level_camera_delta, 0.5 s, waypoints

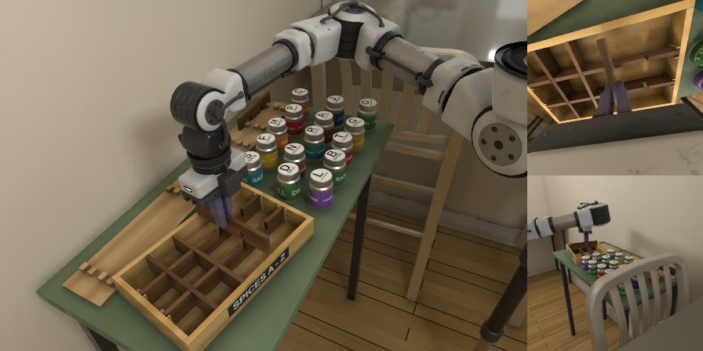R -104 496 506, 4 100 -3, 64 0 77, 7. Base. Camera 585, -4 62 78, 100 7 0

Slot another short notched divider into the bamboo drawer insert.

R496505503500500500493 B500500500
